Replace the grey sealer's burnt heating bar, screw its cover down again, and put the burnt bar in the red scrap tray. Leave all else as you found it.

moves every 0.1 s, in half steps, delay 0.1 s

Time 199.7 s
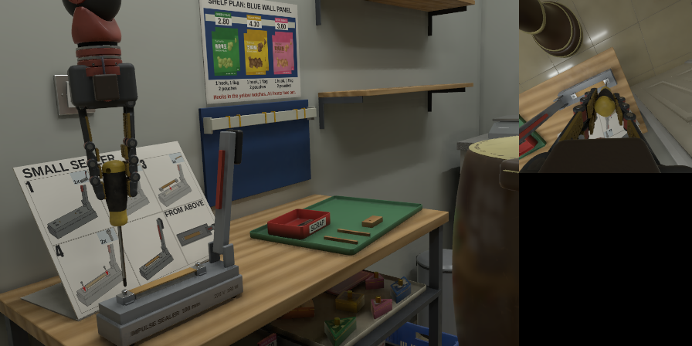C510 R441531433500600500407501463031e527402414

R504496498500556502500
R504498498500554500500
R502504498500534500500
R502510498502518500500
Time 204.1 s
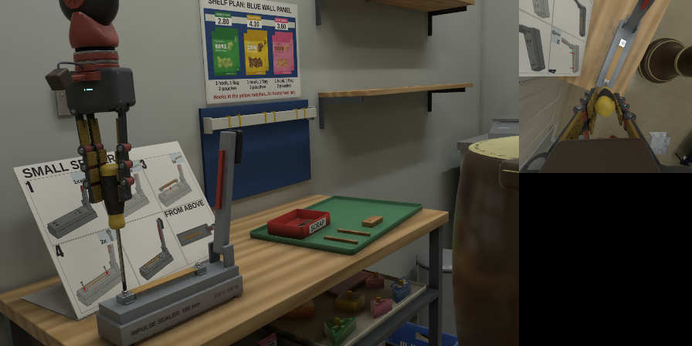C510 R440532434500600500597500478031e526404414

R502496496498388500500
R504496496498386500500
R504496496500386500500
R504496496500388500500
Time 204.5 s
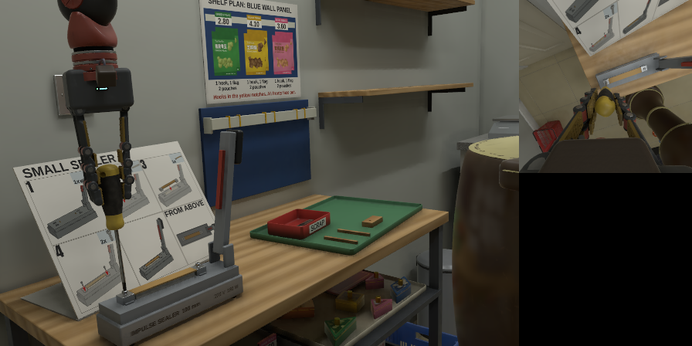C510 R440533434500600500582500557031e526404414

R504496496500388500500
R506496497498388500500
R506496497498388500500
R506496497500388500500
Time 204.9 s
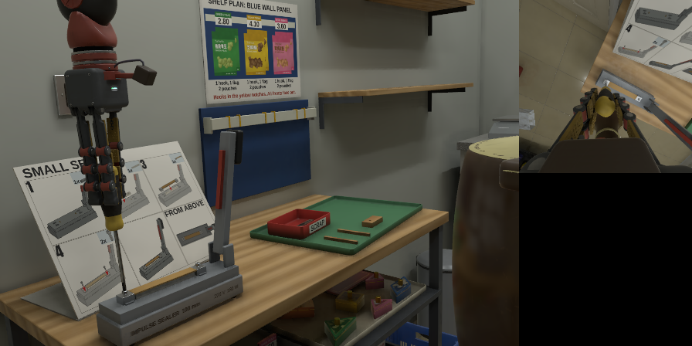C510 R440533433500600500513500599031e526404414

R506496497500386500500
R506496497500386500500
R508496499500388500500
R506496499498388500500
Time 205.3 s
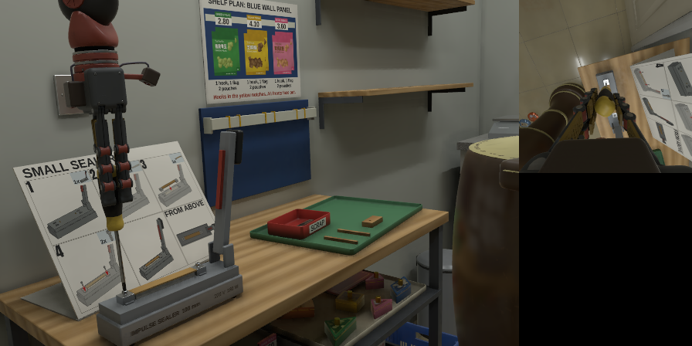C510 R440533433500600500435500576031e526404414

R506496501498388500500
R506494501500388500500
R506496501500394500500
R506500499500432500500
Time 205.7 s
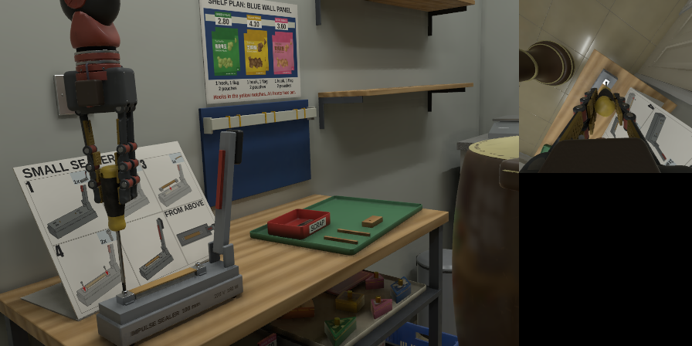C510 R441533433500600500400500504031e527403414

R504502500500482500500
R504502498500544500500
R502500498502588500500
R502500496502610500500
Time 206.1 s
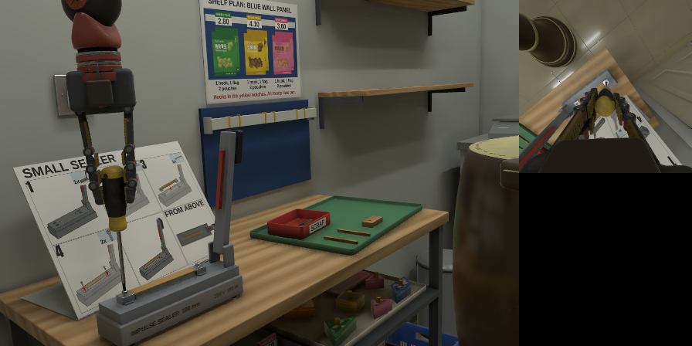C510 R441533433500600500401500487031e527403414

R500500498502614500500
R500500498502614500500
R500500500502614500500
R500500500502616500500
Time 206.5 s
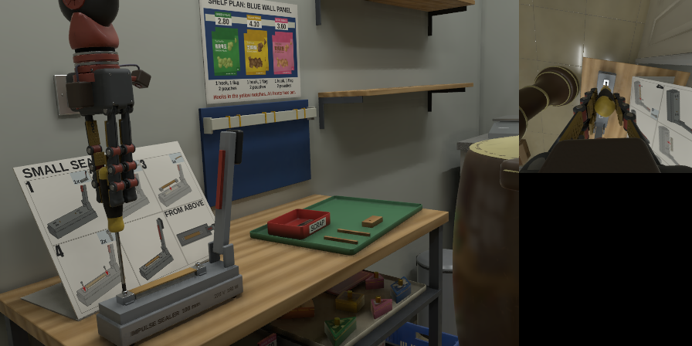C510 R441533432500600500422500563031e526404414

R502500502502616500500
R502500502502614500500
R502500502502614500500
R502500502504616500500
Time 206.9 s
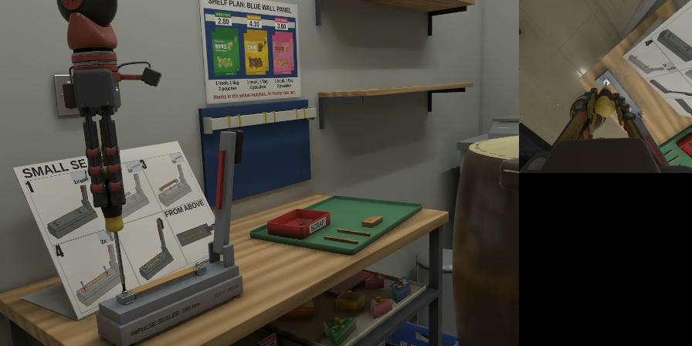C510 R440533433500600500494500600031e526404414

R502500502504616500500
R504500504502614500500
R504500504502614500500
R506500503504614500500
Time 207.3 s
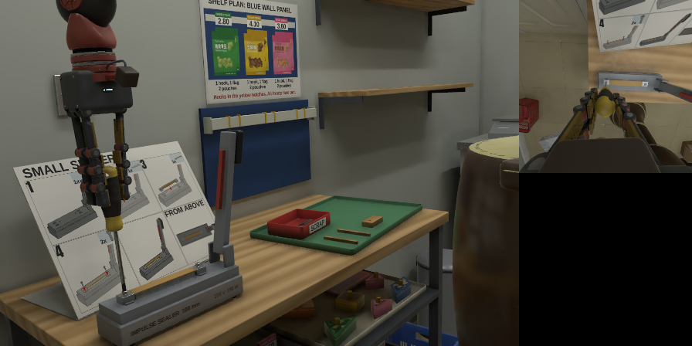C510 R440533433500600500570500571031e525405414

R506500501504614500500
R506500501504616500500
R506500501504616500500
R508500501502614500500
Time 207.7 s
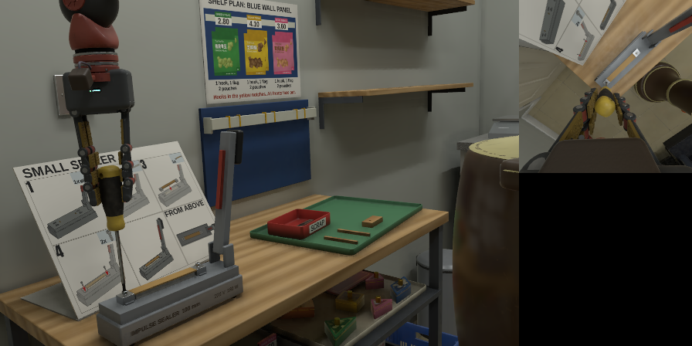C510 R440533434500600500600500496031e526405415

R508500499502614500500
R508500499502614500500
R506500497504614498500
R506500497502614498500
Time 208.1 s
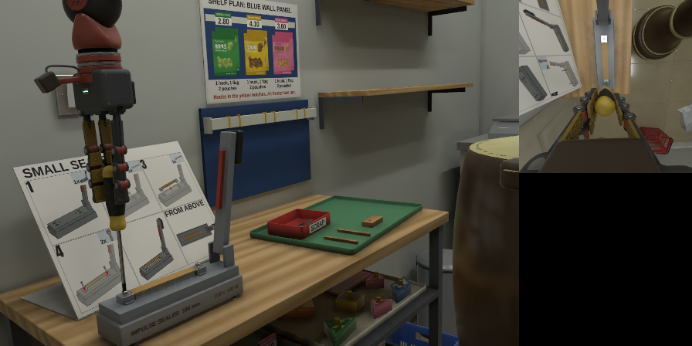C510 R441533434499600500564500423031e526404415

R506500497502608498500
R506500497502570500500
R506500497
hold
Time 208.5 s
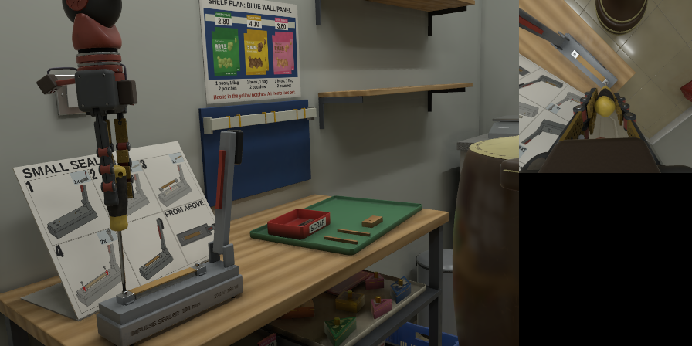C510 R441533434500600500500500400031e526404415

hold
R504496500
R504492500500494500500
R502492500500456500500
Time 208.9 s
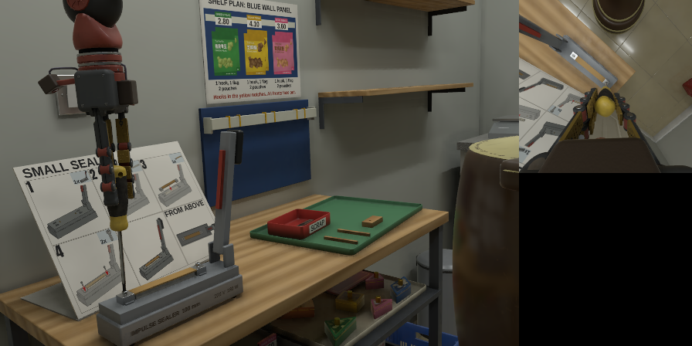C510 R441533434500600500499500400031e527404414

R502492500500412500500
R500494498500390500500
R500494498500388500500
R500496498498388500500
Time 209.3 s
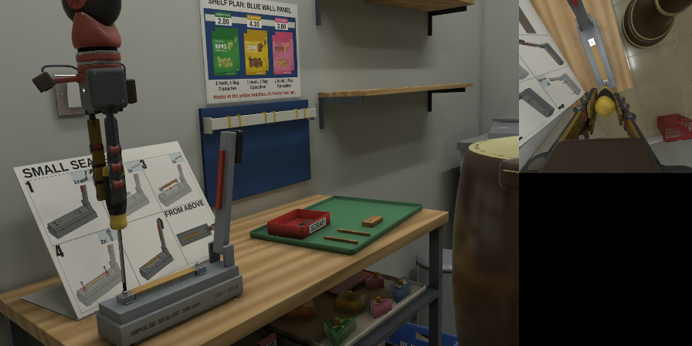C510 R441533434500600500558500419031e527404414

R500496500498388500500
R500496500498388500500
R500496498498388500500
R502496496498388500500
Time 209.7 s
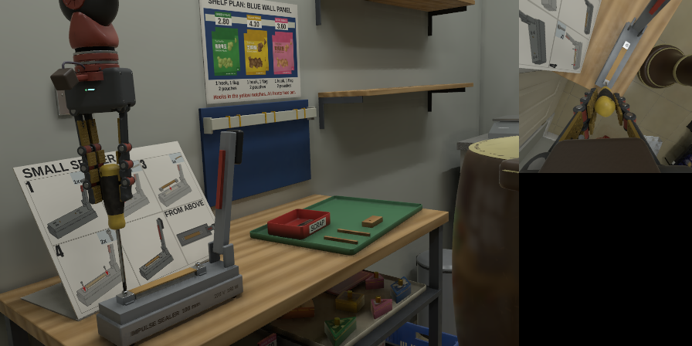C510 R440533434500600500599500488031e526404414

R501496494498386500500
R503496494498386502500
R504496496498388502500
R504496498500388500500
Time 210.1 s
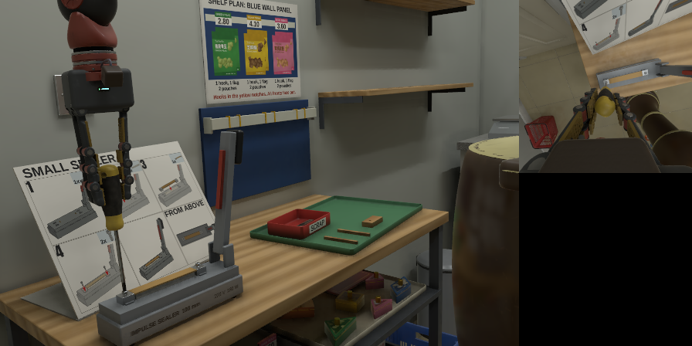C510 R440533433500600500576500565031e526404414

R504494498500388500500
R504496496498388500500
R506496495498386500500
R506496497498386500500
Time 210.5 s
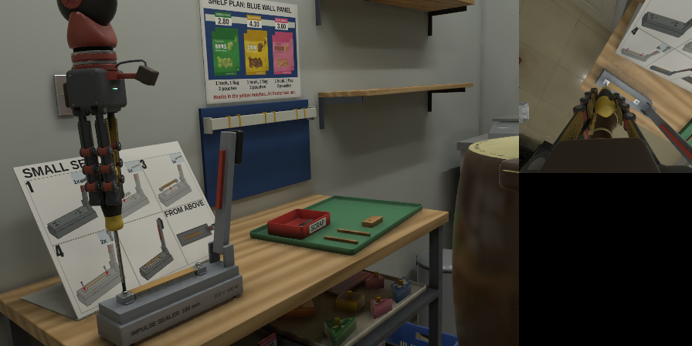C510 R440533433500600500503500600031e526404414

R506494497500388500500
R508494499500388502500
R508496499498388502500
R506496499498388500500
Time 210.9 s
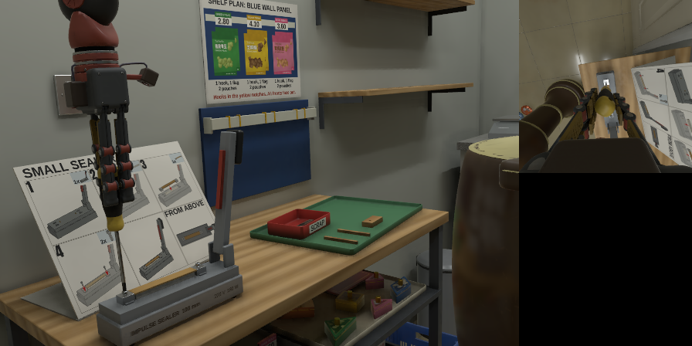C510 R441533433500600500428500569031e527404413

R506496499500386500500
R504496502500386500500
R506496501498396500500
R504498502498434500500
